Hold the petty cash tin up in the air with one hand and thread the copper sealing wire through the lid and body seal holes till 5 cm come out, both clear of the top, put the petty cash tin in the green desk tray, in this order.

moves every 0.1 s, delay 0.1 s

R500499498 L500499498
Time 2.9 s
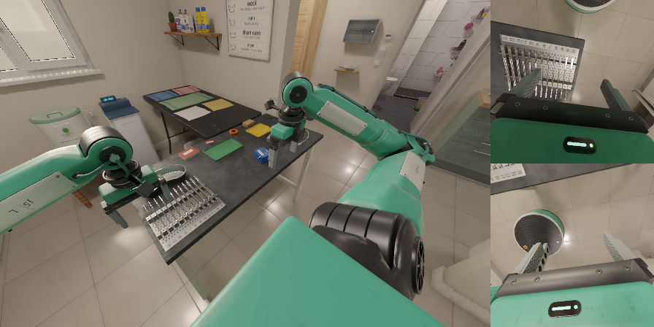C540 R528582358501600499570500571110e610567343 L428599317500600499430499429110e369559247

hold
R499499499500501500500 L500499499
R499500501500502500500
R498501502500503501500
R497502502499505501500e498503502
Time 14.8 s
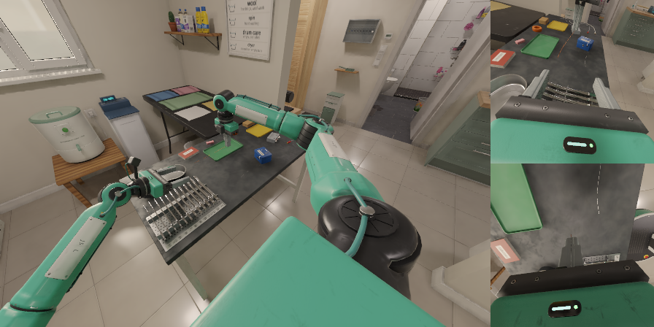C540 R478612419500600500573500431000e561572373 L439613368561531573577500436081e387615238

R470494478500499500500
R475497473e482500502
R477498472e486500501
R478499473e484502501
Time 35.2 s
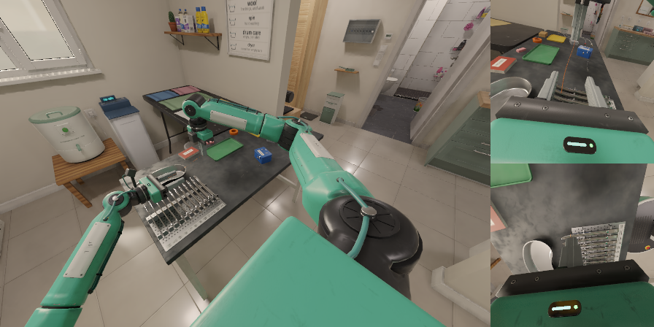C540 R456610398500600500574500433000e544573375 L434620372566514574575500433050e398625239

hold
hold
hold
hold
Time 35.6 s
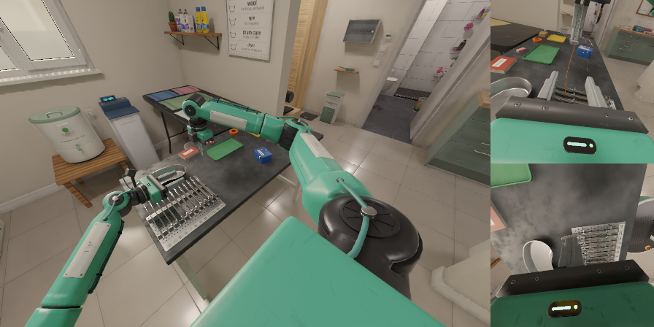C540 R456610398500600500574500433000e544573375 L434620372566514574575500433050e398625239

hold
hold
hold
hold
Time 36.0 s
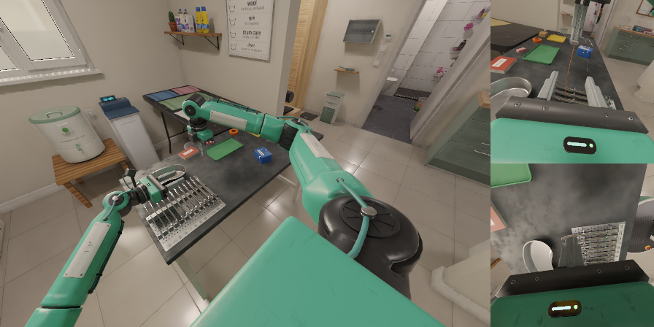C540 R456610398500600500574500433000e544573375 L434620372566514574575500433050e398625239

hold
hold
hold
hold
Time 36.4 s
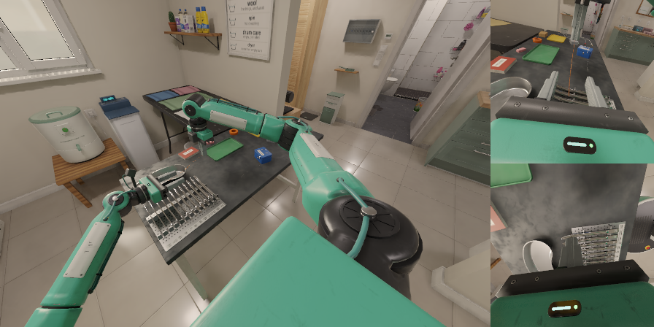C540 R456610398500600500574500433000e544573375 L434620372566514574575500433050e398625239

hold
hold
hold
hold
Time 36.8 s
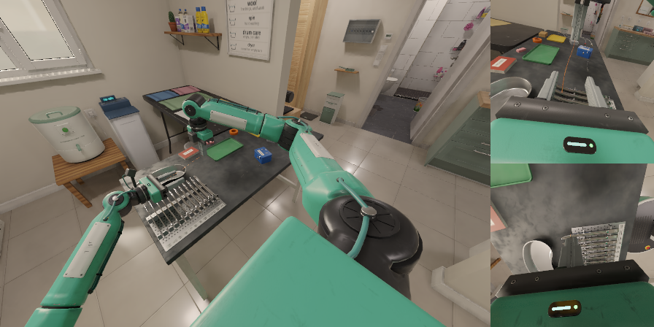C540 R456610398500600500574500433000e544573375 L434620372566514574575500433050e398625239

hold
hold
hold
hold
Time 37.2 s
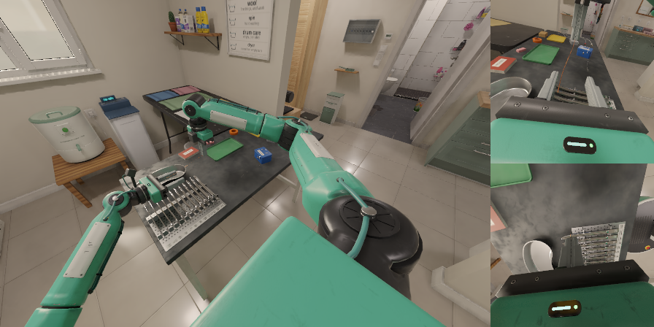C540 R456610398500600500574500433000e544573375 L434620372566514574575500433050e398625239

hold
hold
L500499498500500500460
L500499498500500500460
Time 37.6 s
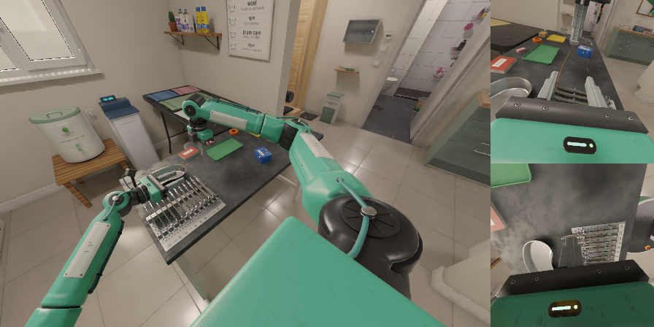C540 R456610398500600500574500433000e544573375 L434620372566514574575500433050e398625239

L500499498500500500460
L500498499500500500475
hold
hold
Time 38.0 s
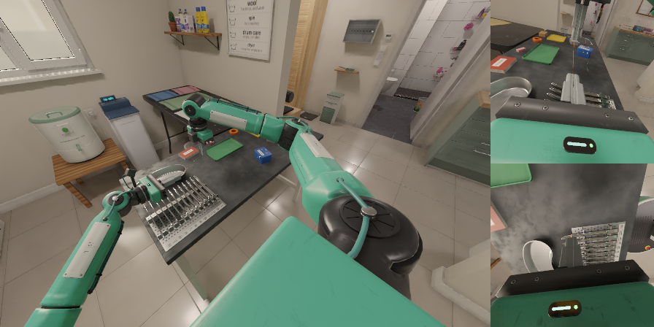C540 R456610398500600500574500433000e544573375 L434620372566514574575500433000e397625239

hold
hold
hold
hold
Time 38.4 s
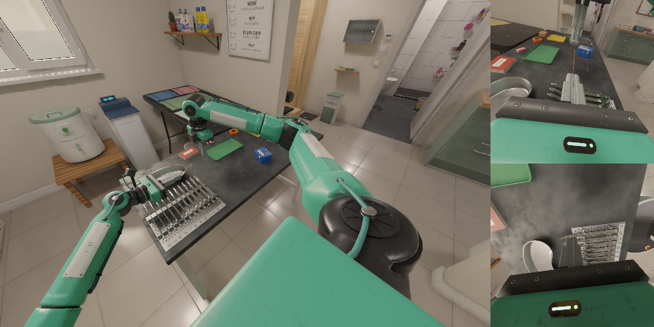C540 R456610398500600500574500433000e544573375 L434620372566514574575500433000e397625239

hold
hold
hold
hold
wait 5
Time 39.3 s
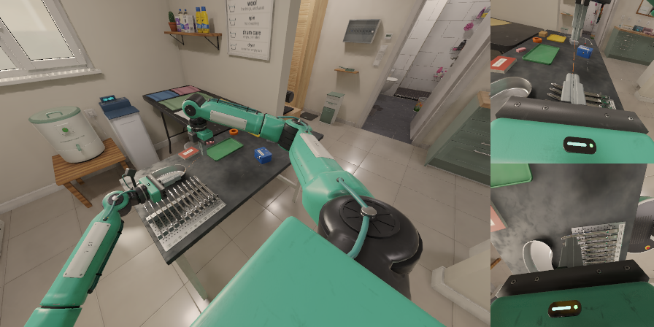C540 R456610398500600500574500433000e544573375 L434620372566514574575500433000e397625239

hold
hold
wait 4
R500499498500500500540
hold
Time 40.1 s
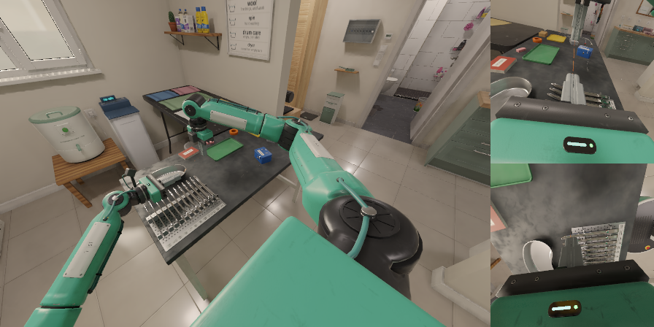C540 R456610398500600500574500433000e544573375 L434620372566514574575500433000e397625239

hold
hold
R500498499500500500506 L500499498
R501495500
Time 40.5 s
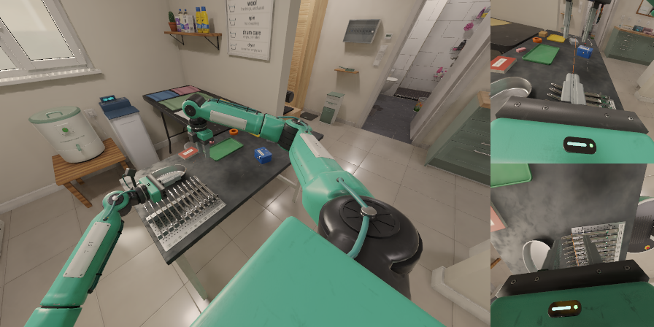C540 R456610398500600500574500433046e544573375 L434620372566514574575500433000e397625239

R503490501501500500514
R511487507502501499500
R522486515503503497510
R534493522504506494500
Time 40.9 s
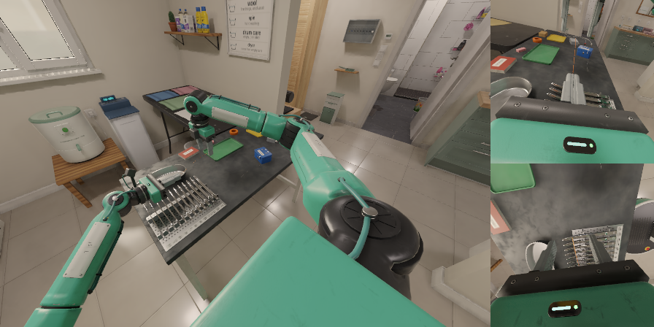C540 R459606401501600502573500432069e546572375 L434620372566514574575500433000e398625239

R543502527506507492511e521493499
R548509531507508491500
R550511532508509491510
R550512531508509490500
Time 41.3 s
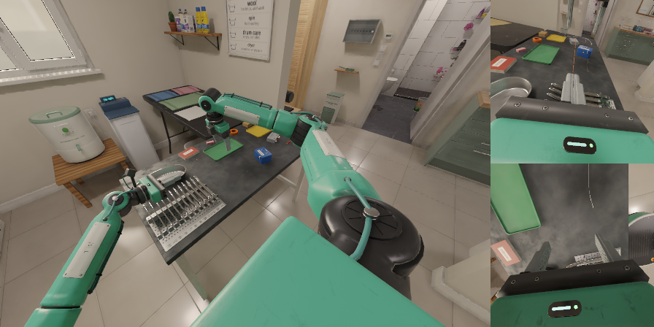C540 R478608414514599510565498424090e555569375 L434620372566514574575500433000e397625239

R550511530507509490511
R550511531508509490500
R551511532508509490507e514499497
R549515529507508491500e513499497
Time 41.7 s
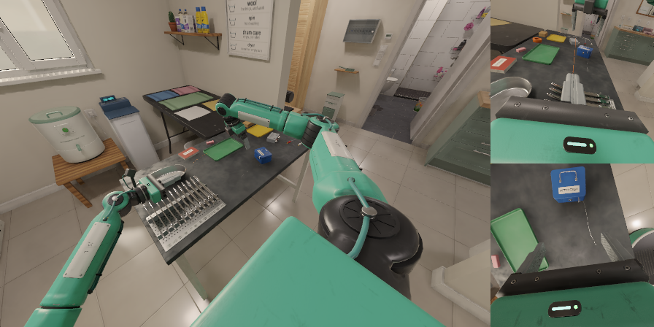C540 R500614428530594518553499415109e564570373 L434620372566514574575500433000e397625239

R544519526506507492500e510501497
R537526521505505494500e509506496
R528532515
R520529509501501499500
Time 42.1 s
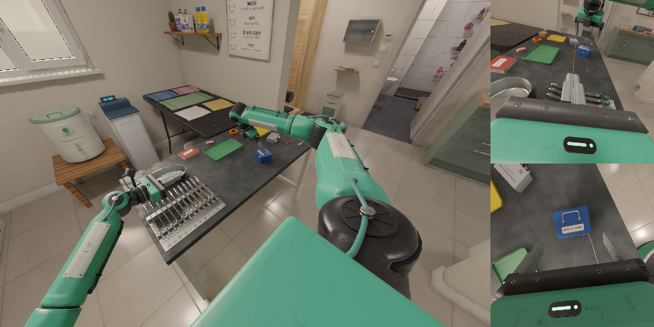C540 R518625439541589521545500411109e570570371 L434620372566514574575500433000e397625239

R511518504
R504508501
R501501499
hold
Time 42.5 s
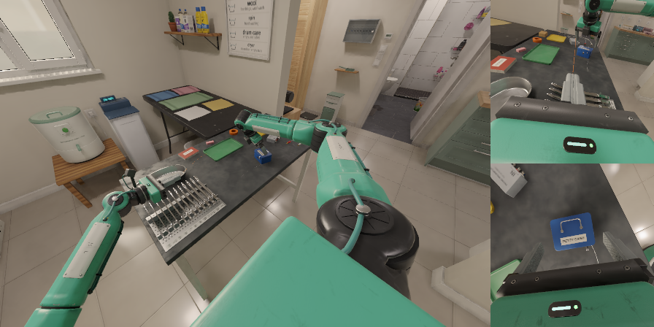C540 R523632441542588521544500410109e572573370 L434620372566514574575500433000e397625239

hold
R500499499
R501502499
R503506500
R507512502501499500500
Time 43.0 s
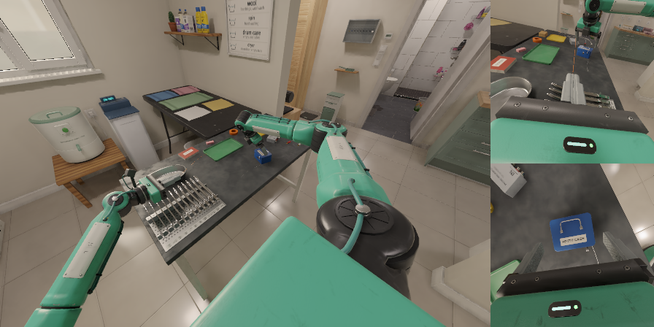C540 R523634441542588521544500410109e572573370 L434620372566514574575500433000e397625239

R511519504
R513523505500499500500
R513524505
R510520503500499500500
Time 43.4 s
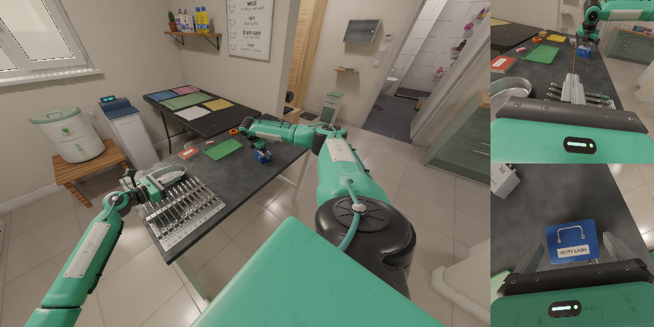C540 R528643444542588522546500411109e573576369 L434620372566514574575500433000e397625239

R507515502
R504508501
R502503500
R501500499
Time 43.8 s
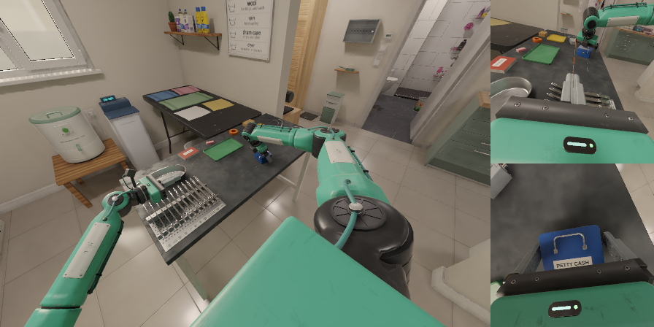C540 R531649445542588522546500411109e573578369 L434620372566514574575500433000e397625239

hold
R500498499500500500466
hold
hold
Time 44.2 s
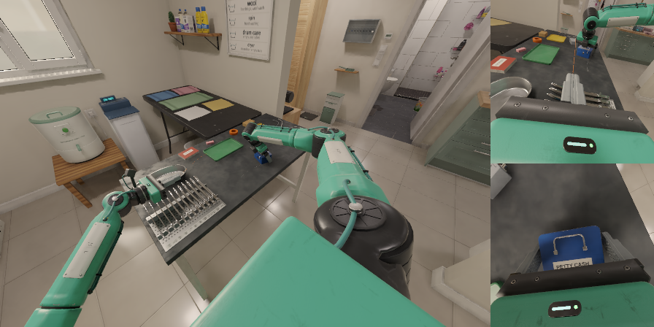C540 R531649445542588522546500411093e573578369 L434620372566514574575500433000e397625239

hold
R500498498
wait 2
R500493499
R500486499
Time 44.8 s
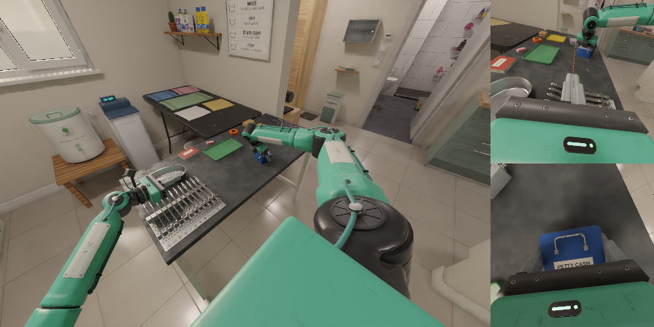C540 R531649445542588522546500411090e573578369 L434620372566514574575500433000e397625239

R500474498e502490501
R498465497500499500500e503487501
R489463496500493500500e503489500
R479468494500487500500e500491501
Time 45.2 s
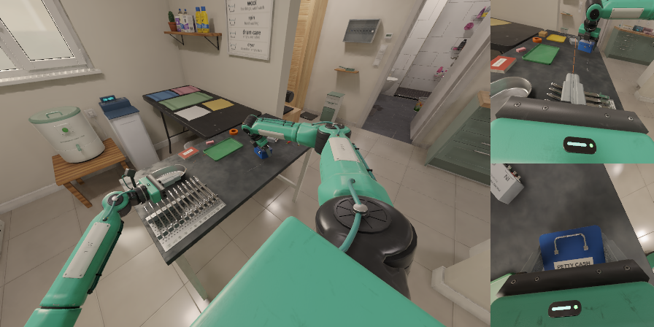C540 R530638445541588523548500412090e575574369 L434620372566514574574500433000e397625239

R466477491500480500500
R455483488500473500500
R449487485501470500500
R446489484501468500500
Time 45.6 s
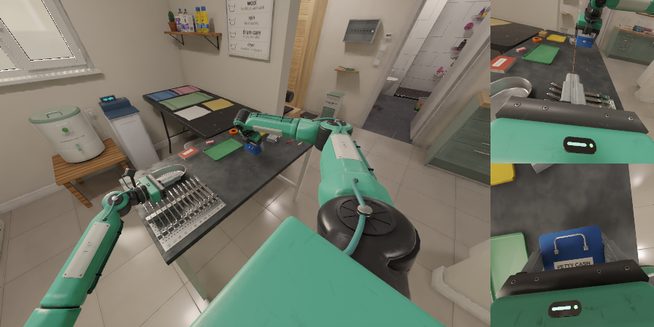C540 R514628441531588535575500434090e575571369 L434620372566514574574500433000e397625239

R446490484500467500500
R446490484500468500500e485497505
R446489483500468500500
R446488483500468500500
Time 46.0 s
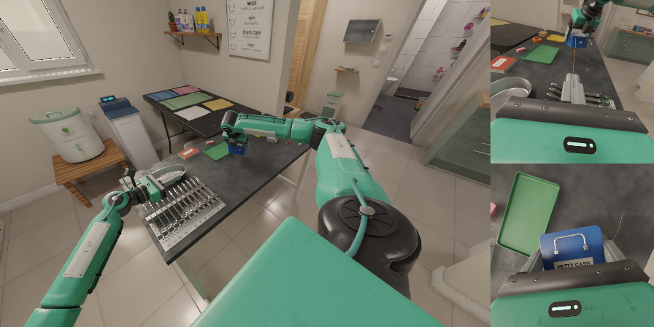C540 R490625435510588546598500478090e570571371 L434620372566514574574500433000e397625239

R446489482500468500500
R446490482500468500500
R445490481500468501500
R448489481500469501500e477500504
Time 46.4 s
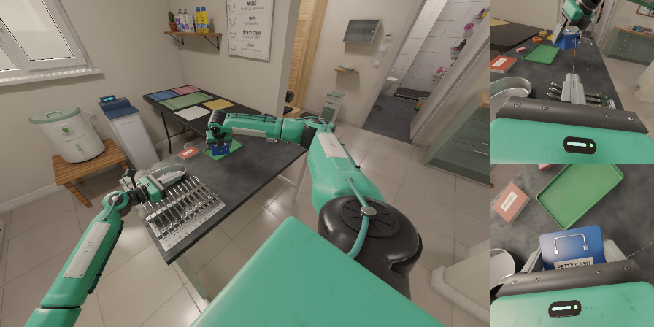C540 R465621428487589545596500528090e562571373 L434620372566514574575500433000e397625239

R453489480501471500500e476498504
R460491479501474500500e479499503
R473493477500481500500
R488495477500489500500
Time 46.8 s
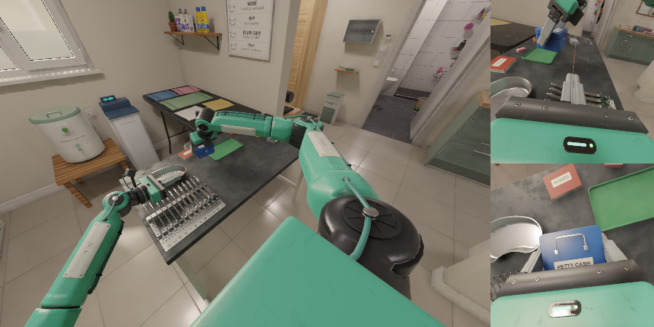C540 R446618420470588536576500565090e553571375 L434620372566514574575500433000e397625239

R499497477
R505498480
R504498485
R503498491
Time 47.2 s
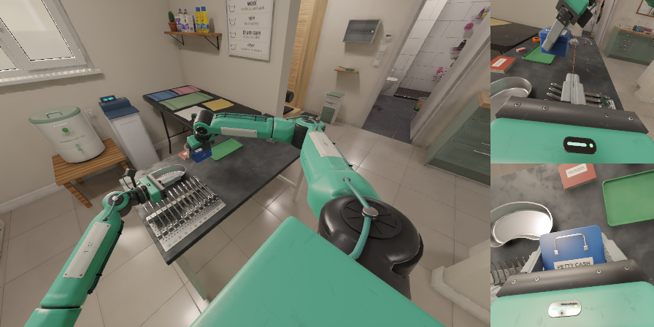C540 R445617411467588534572500569090e555571374 L434620372566514574574500433000e397625239

R501499495
hold
hold
hold
L502500500
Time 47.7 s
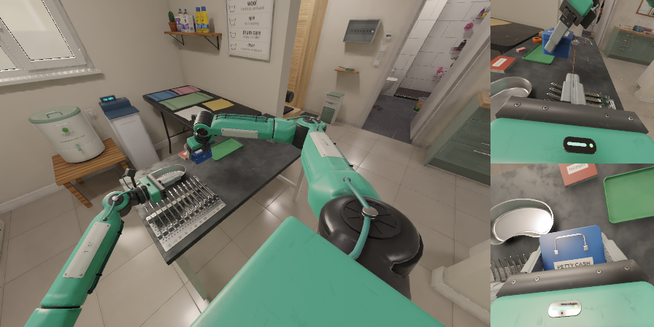C540 R446617409467588534572500569090e556571374 L434620372566514574575500433000e397625239

L503501501
L503501501
L502500501
hold
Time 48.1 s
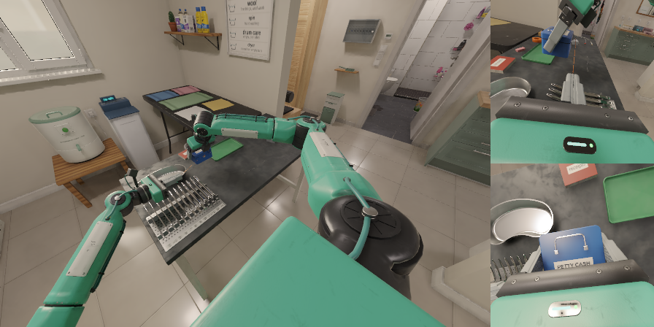C540 R446617409467588534572500569090e555571374 L435621373566514574574500433000e398625240

L500499499
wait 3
L501498498
L502498499
L503498501
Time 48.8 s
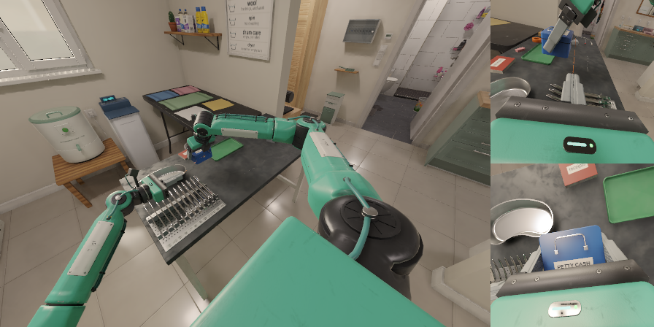C540 R446617409467588534572500569090e556571374 L435621373566514574575500433000e399625240

L503498502
L503499502
L504499502
L504499502
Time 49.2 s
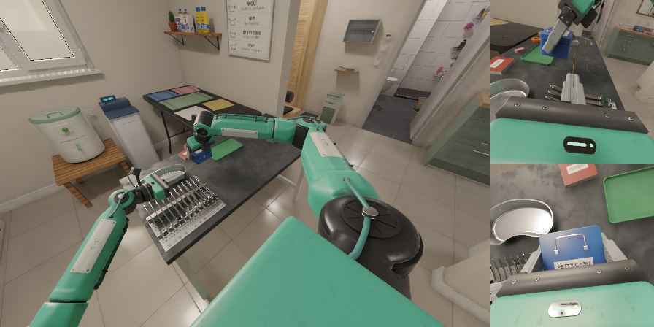C540 R446617409467588534572500569090e555571374 L437621375566514574574500433000e399624241

hold
hold
L500498498
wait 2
L502498501
